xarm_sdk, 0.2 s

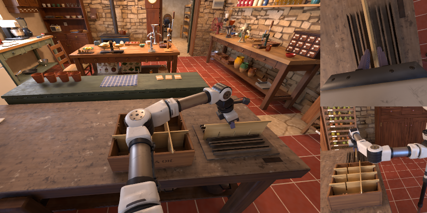R 704 -438 938, -1 -48 -88, -100 3 0, 22. Base. Camera 257 -12 1413, 80 -11 -59, -13 -99 0
arm.set_servo_cartesian([704.0, -438.2, 938.1, -179.8, -28.9, -92.0])
arm.set_gripper_position(173)
base.move(0.0, 0.0, 0.0)

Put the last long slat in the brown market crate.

arm.set_servo_cartesian([703.3, -444.1, 925.1, -179.9, -29.0, -92.5])
base.move(-0.1, 0.1, 0.0)
